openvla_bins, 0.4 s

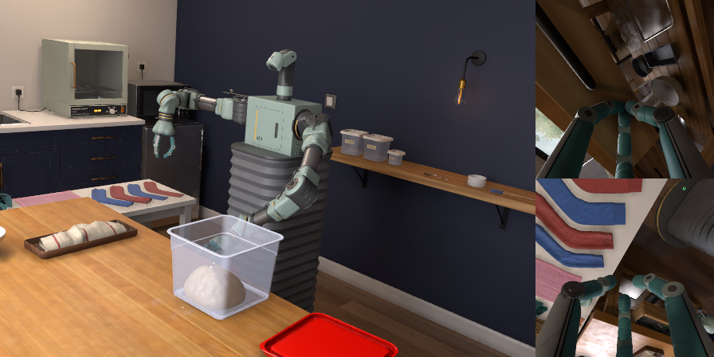R -472 -107 2383, -17 97 15, 70 23 -68, 27, tips 0 -22 147, 19 11 146, -18 10 146. L -241 310 1883, -66 56 -50, 25 79 56, 2, tips 0 10 147, 8 -5 146, -7 -4 147. Base. Camera 1579, 9 -96 -25

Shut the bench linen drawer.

128 128 128 128 128 128 47 128 128 128 128 128 128 128 128 128 110 132 110 121 125 133 32 128 128 128 128 128 128 128 128 128 128 128 128
